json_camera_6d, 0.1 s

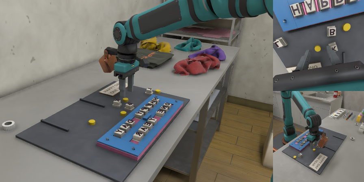R -39 0 953, -3 92 40, -47 34 -82, 49. Camera 437, 4 -92 -40
{"arm": {"position": [-0.039, 0.000, 0.953], "rotation": [0.883, 0.210, -0.420, -0.469, 0.336, -0.817], "gripper": 0.049}}

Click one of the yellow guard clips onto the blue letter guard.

{"arm": {"position": [-0.042, 0.001, 0.960], "rotation": [0.883, 0.214, -0.418, -0.468, 0.340, -0.816], "gripper": 0.049}}
